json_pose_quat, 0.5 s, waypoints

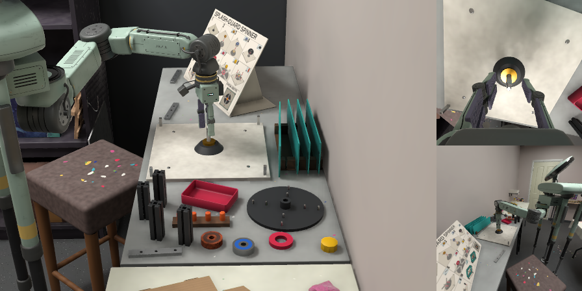R 692 -43 77, 1 0 -100, -26 -96 0, 51. Base. Camera -118 -1516 908, 44 77 -47, 86 -50 -2
{"arm": {"position": [0.692, -0.043, 0.077], "rotation": [0.001, 0.991, -0.132, 0.007], "gripper": 0.051}, "base": [0.000, 0.000, 0.000]}

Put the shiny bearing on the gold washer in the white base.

{"arm": {"position": [0.663, -0.122, 0.127], "rotation": [-0.001, 0.991, -0.132, 0.004], "gripper": 0.067}}
